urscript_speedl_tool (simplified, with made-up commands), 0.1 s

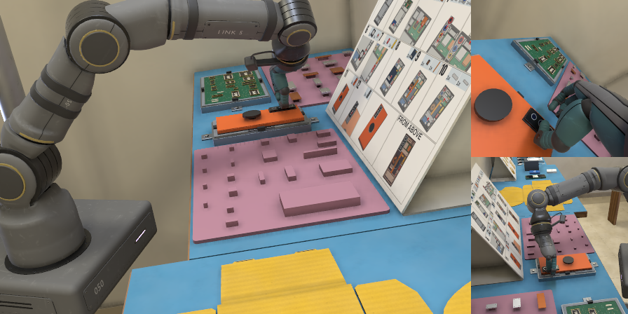R 45 321 983, -4 99 9, -9 -9 99, 11, tips 14 23 90, 14 56 92, 5 37 62. Base. Camera 352, -6 39 92, 99 14 0

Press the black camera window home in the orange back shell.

speedl(in_tool([0.002, -0.003, 0.022, -0.03, -0.02, -0.03]), a=5)
rq_move(218)
set_thumb([0.000, 0.000, 0.000])
set_index([0.000, 0.000, 0.000])
set_middle([0.000, 0.000, 0.000])
set_base([0.000, 0.000, 0.00])
